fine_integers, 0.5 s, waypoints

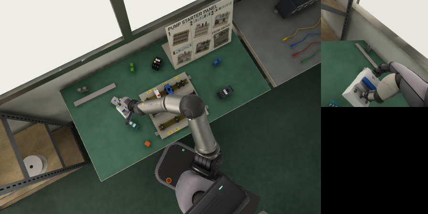R 556 -204 130, 9 25 -96, 94 -35 0, 40, tips 12 13 104, 20 65 105, 6 65 105, -8 35 48. Base. Camera 297 -139 1204, 7 -15 -99, -89 -45 0
55603,-20414,13038,-24380,-17006,-3282,3954,1230,1299,10438,2000,6497,10523,582,6531,10495,-818,3489,4804,0,0,0

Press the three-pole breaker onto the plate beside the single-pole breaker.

47533,-30649,12643,-26992,-15003,-1284,2470,1532,3499,9938,1889,5282,10323,536,5398,10203,-816,3495,4794,-19,9,1
